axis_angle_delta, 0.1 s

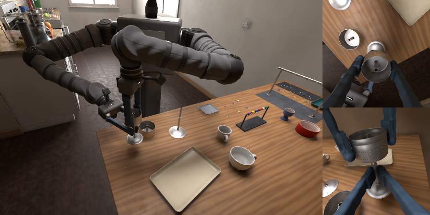R 505 46 108, 48 84 -26, 87 -50 0, 5. L 507 49 181, 0 0 -100, 100 -9 0, 58. Camera 946 204 553, -81 -10 -58, -17 98 6

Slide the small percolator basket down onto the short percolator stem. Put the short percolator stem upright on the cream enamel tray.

right position: 0.0 0.0 0.0; rotation: -0.66 0.26 -0.70 0.1; gripper: 0.0
left position: 0.0 0.0 -0.8; gripper: 5.2
